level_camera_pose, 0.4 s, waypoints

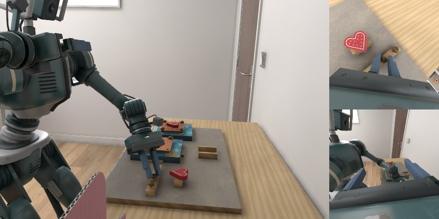R -230 41 664, 27 7 96, 94 -24 -24, 110. L -24 398 777, 32 81 -49, -84 0 -55, 20. Base. Camera 458, 1 25 97, 100 -2 0
R442510416527507596594476476110 L494599444532581451416500445020 B500500500

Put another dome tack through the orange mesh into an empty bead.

L494596444532581451416500445010
